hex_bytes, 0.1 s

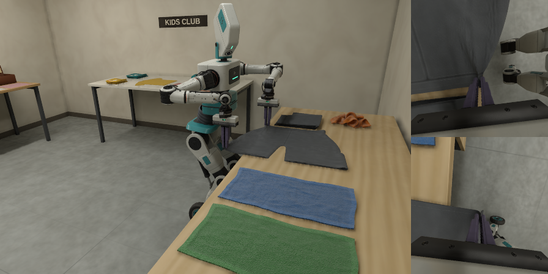R 89 608 1429, -1 100 0, -91 -1 42, 6. L 383 608 1775, 0 100 0, -91 0 42, 8. Base. Camera 1436, -1 36 93, 100 3 0

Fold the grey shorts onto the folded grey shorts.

80988B803800800800FFF808887804800800800F53800800800
